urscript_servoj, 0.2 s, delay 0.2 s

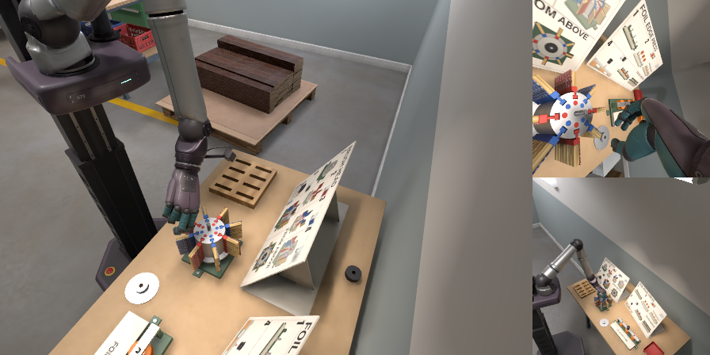R joints -24 61 -9 108 93 -37 -55, 485 -23 1023, -21 -40 -89, 86 -51 2, 21, tips 15 29 124, 24 65 125, 6 65 125, -10 40 66, -22 40 59. Torso joints 968. Base. Camera 925 -215 1625, -46 54 -71, 74 67 3
servoj([-0.4172, 1.0673, -0.1566, 1.8781, 1.6289, -0.6457, -0.9674])
rq_move(198)
set_thumb([0.015, 0.029, 0.124])
set_index([0.024, 0.065, 0.125])
set_middle([0.006, 0.065, 0.125])
set_ring([-0.010, 0.040, 0.066])
set_little([-0.022, 0.040, 0.059])
set_torso([0.968])
set_base([0.000, 0.000, 0.0000])

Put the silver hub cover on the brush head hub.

servoj([-0.4148, 1.0557, -0.1546, 1.8819, 1.6382, -0.6494, -0.9827])
rq_move(196)
set_thumb([0.015, 0.027, 0.125])
set_index([0.024, 0.068, 0.126])
set_middle([0.006, 0.063, 0.124])
set_little([-0.021, 0.039, 0.059])
